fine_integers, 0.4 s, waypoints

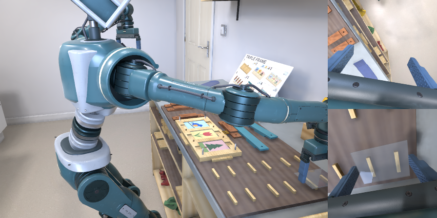R 483 -588 38, 0 0 -100, 94 -34 0, 101. L 302 330 326, 0 -1 -100, -47 88 -1, 110. Base. Camera -243 -872 515, 49 79 -36, 84 -54 -2
48309,-58772,3820,25706,18058,-24,10097,30186,33041,32565,7644,-30401,160,11000,0,0,0

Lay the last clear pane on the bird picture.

47920,-54660,8145,25720,18055,140,9098,30160,33079,32568,7542,-30439,242,11000,17,-43,4
